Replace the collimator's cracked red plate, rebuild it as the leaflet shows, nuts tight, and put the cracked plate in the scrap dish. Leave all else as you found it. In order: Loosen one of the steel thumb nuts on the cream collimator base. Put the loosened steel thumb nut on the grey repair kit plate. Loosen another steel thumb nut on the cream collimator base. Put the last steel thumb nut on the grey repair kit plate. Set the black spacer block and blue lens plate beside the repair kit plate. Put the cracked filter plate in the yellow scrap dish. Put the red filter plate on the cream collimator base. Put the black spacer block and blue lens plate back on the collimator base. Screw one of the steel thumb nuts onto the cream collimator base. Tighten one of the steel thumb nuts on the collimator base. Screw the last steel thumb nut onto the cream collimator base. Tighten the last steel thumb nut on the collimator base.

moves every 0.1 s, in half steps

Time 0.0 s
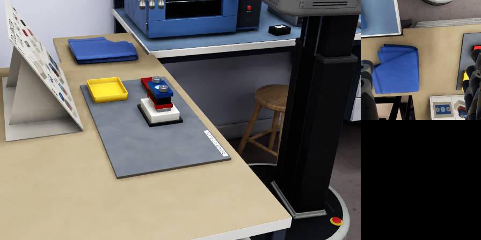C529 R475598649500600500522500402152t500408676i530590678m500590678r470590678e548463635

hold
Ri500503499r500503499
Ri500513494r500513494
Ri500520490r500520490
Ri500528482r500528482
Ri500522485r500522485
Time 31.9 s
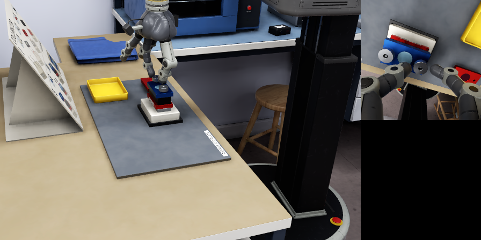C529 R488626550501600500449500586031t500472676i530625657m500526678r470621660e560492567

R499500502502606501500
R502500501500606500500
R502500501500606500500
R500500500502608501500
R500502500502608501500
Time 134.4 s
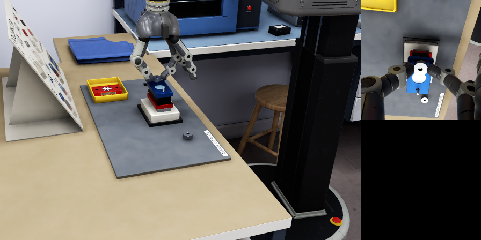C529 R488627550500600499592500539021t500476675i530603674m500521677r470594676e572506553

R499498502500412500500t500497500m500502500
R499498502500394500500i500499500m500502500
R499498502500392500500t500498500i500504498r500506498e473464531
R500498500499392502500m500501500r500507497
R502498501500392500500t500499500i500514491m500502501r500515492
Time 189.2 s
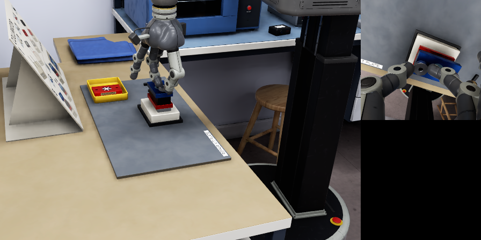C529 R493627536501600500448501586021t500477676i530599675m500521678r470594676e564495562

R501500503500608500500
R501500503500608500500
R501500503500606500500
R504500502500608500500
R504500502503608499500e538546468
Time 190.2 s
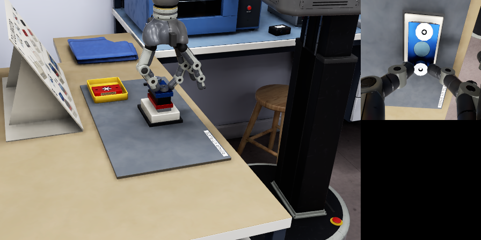C529 R493627536500600500593500537021t500477676i530598675m500521678r470594676e580512549

R502496501500492500500t500499500i500501500m500501500
R502496501500454500500t500498500i500501500m500502500
R499496502500412500500t500497500m500503500
R497496501500394500500t500497500m500504500
R497498501500392500500i500506497m500503500r500507497
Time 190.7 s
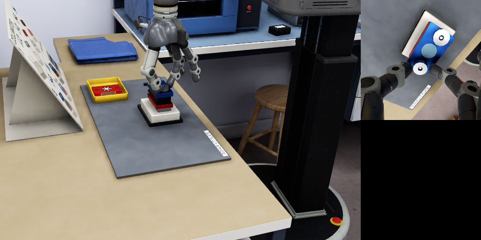C529 R493627536500600500559500581027t500473676i530599675m500524678r470594676e575505553

R500498500498392499500i500514492r500515492e469464527
R500498500498392499500i500518488r500521488
R500500500500392500500i500515489r500517489
R500498500500392500500i500512490r500512492
R500498500500392500500i500509493r500509494
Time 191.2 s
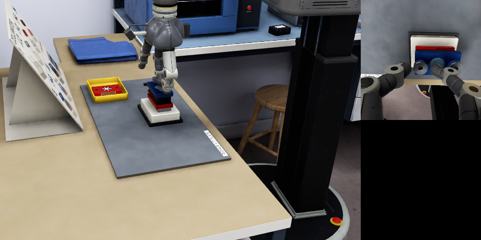C529 R493626536500600500459500591030t500472676i530618662m500526678r470616664e566496561

R499498502498394499500i500506495r500506496
R499500502498394499500r500506495
R500500500500394500500i500501499
R500500500500394500500
R500498500500392500500
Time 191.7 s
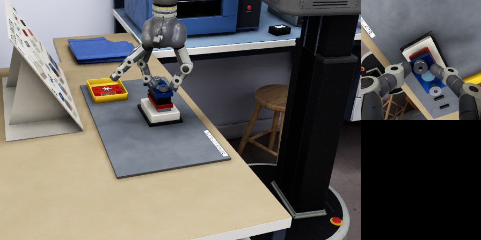C529 R493626536500600500401500511031t500472676i530624657m500526678r470624657e556490570

R500498500498392499500e471488528
R500500500498394499500
R500500500500394500500
R500500500500394500500
R500500500500394500500
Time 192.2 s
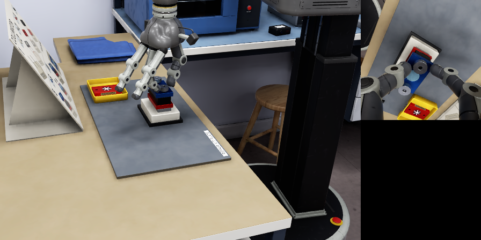C529 R493626535500600500441500419031t500472676i530624657m500526678r470624657e547487579

R502500501500394500500
R502500501500392500500
R500500500498394499500
R500500500498394499500
R499500502500394500500
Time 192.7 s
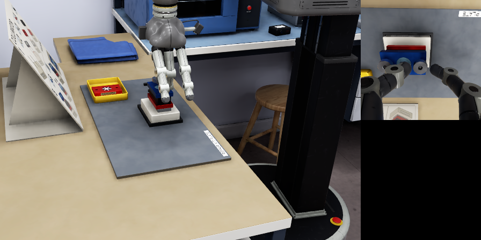C529 R493626535500600500540499408031t500472676i530624657m500526678r470624657e538486587

R502500501500394500500e478502522
R500500500500394500500
R500502500500392500500
R499504502500400500500t500505499m500496500
R499504502498440499500t500506499m500495500
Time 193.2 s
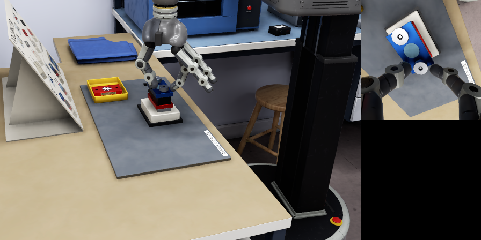C529 R493627536500600500599500486030t500472676i530624657m500525678r470624657e531488594

R500502500498480499500
Rt500505500m500495500
Rt500501500m500497499r500500501
Rt500504499i500496503m500493498r500496504
Rt500506498i500493506m500489496r500493506
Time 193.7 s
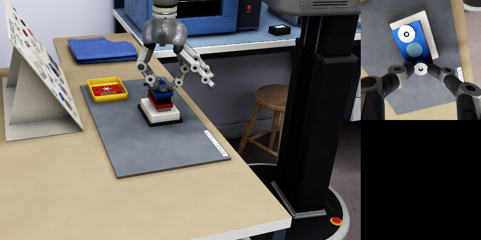C529 R493627536501600499600499495021t500477676i530622659m500521678r470623658e530488595

R500500500500508500500t500507497i500492506r500493506
R502500501500548500500t500508497i500492506m500488496r500492506
R502500501500588500500i500492506r500492506
R501500498502606501500i500492505r500492506
R501498498502608501500i500492505r500492505
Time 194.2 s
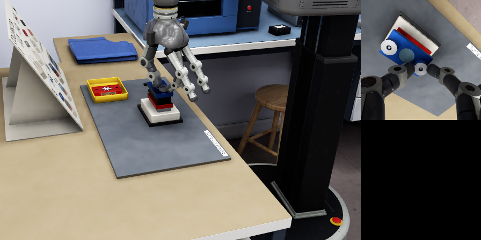C529 R493627536500600500575500434019t500477675i530610668m500520678r470611667e534487591

R500498500500608500500i500492505r500492505e531496469
R500500500500608500500i500492505r500492505
R500500500500606500500i500492505r500492505
R500500500500606500500i500491504r500492504
R500500500500608500500
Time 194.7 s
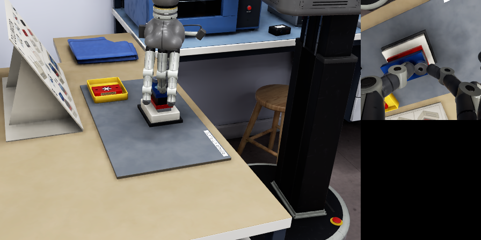C529 R493627536500600500481500402019t500477675i530598675m500520678r470599675e542486583

R500500500500608500500i500495502e534504468
R500498500500608500500r500497501
R499498502500608500500
R499500502500606500500
R499500502500606500500
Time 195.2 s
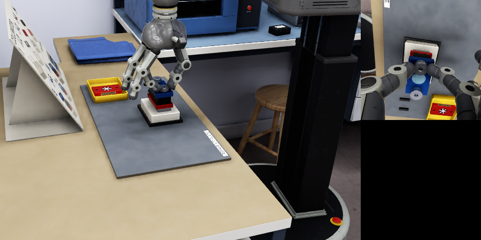C529 R493627536500600500405500467019t500477675i530595676m500520678r470596676e551488574

R499498502500608500500
R499500502500608500500e537516465
R499500502500606500500
R499498502500606500500
R501500503500608500500
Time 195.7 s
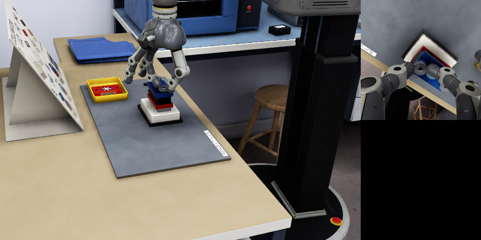C529 R493627536500600499425501566019t500477676i530595676m500520678r470595676e560492566

R501500503500606500500
R502498501500606500500
R502500501503608499500e540534464
R502500501503608499500
R502500501500606500500
